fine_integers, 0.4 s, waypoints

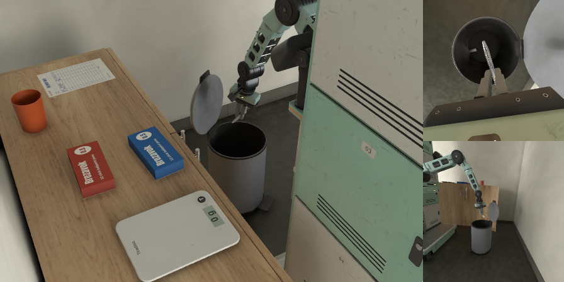R 769 -4 470, 15 10 -98, 83 53 18, 9. Camera -548 799 1589, 69 -35 -63, -47 -88 -2
76879,-429,47045,14568,26736,2420,910

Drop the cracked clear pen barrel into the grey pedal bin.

76801,-412,40639,14568,26735,2422,737
